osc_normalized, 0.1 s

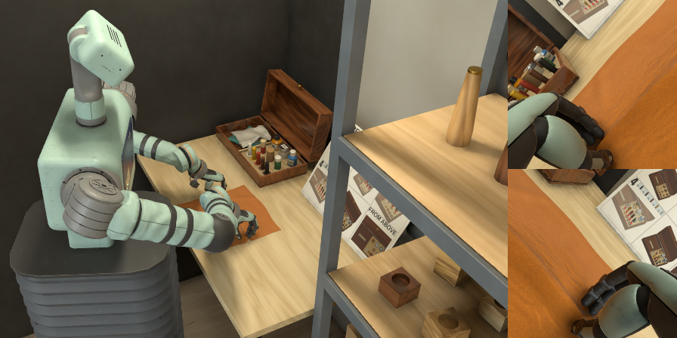R 370 166 13, 0 0 -100, 91 41 0, 16, tips 12 24 105, 18 53 105, 3 52 105. L 284 363 13, 1 0 -100, -91 -41 0, 15, tips 13 -24 104, 18 -52 105, 4 -53 105. Base. Camera 313 -1149 1218, 5 81 -59, 100 -6 0

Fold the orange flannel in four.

[0.000, 0.000, 0.000, 0.000, 0.000, 0.000, 0.84, 0.000, 0.007, -0.003, 0.000, -0.010, 0.000, 0.000, -0.008, 0.000, 0.000, 0.000, 0.000, 0.000, 0.000, 0.000, 0.81, 0.000, -0.006, 0.000, 0.000, 0.011, 0.000, 0.000, 0.007, 0.000, 0.000, 0.000, 0.000]
